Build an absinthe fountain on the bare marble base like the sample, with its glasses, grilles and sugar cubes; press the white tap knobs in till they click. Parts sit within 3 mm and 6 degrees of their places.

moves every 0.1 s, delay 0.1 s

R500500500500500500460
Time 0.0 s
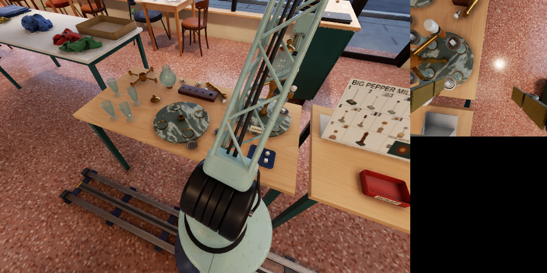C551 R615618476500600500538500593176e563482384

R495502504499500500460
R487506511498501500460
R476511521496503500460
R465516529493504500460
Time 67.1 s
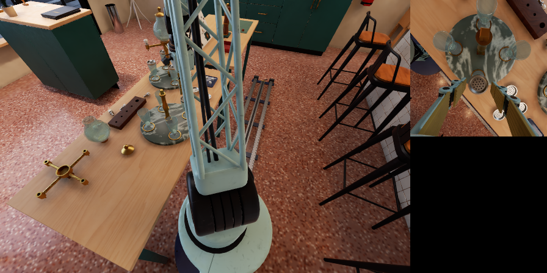C551 R473638433500600500462500593073e489458365

R496491545
R495495555
R494502561
R495510560
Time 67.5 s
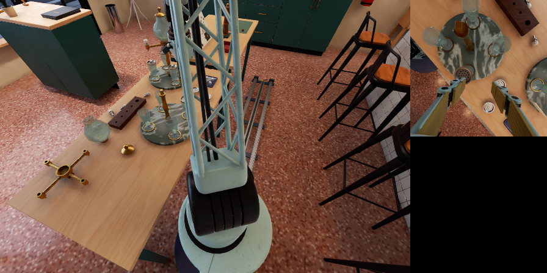C551 R472634449500600499462501593076e489462372

R496524552
R496538542
R497548528
R498550517
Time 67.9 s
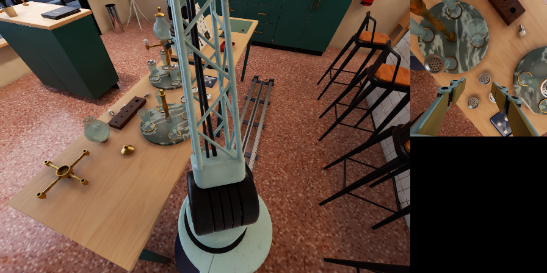C551 R470642470500600497462502593076e487475389

R499543508
R499535504
R500523501
R500515500
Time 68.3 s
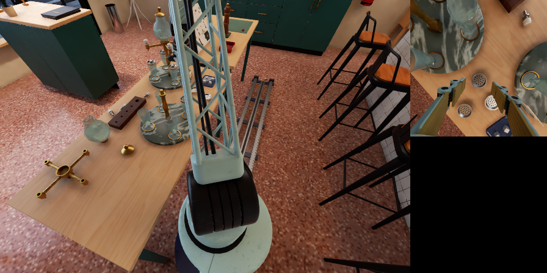C551 R469659475500600498462502593076e485486400

hold
R500502499
hold
hold
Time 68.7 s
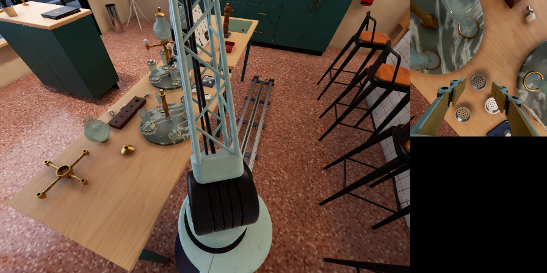C551 R469663475500600500462500593076e484487402

R500510500
R500519500
R500523500
R500518500
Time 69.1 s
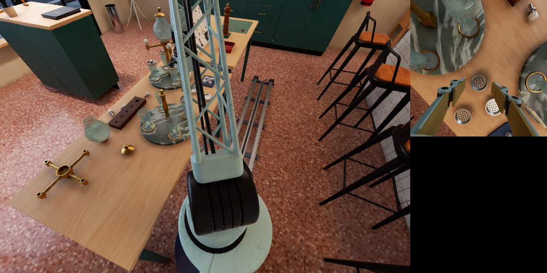C551 R469667475500600500462500593076e484490403

R500513500
R500510500
R500505500
hold
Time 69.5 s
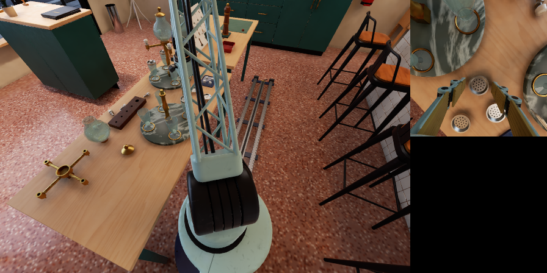C551 R469673475500600500462500593076e483493407

hold
R500500500500500500478
hold
hold
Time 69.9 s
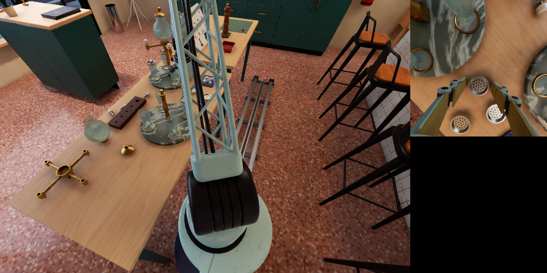C551 R469674475500600500462500593075e483493407

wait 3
R500500500500500500494
hold
hold
R500491500
R499480499
